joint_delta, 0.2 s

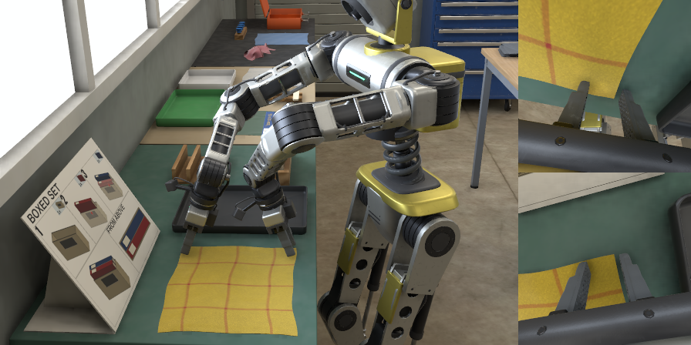R joints 64 17 -92 76 -133 75 -88, 521 -78 16, 32 -13 -94, -40 -92 -1, 37. L joints 88 1 -129 92 -73 60 -122, 288 21 16, -31 14 -94, -40 -92 -1, 38. Torso joints 465. Base. Camera 786 1311 826, -29 -87 -40, -95 32 -3

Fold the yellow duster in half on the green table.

R498498499495502500497463 L495504499499498494494462 T499 B500500500
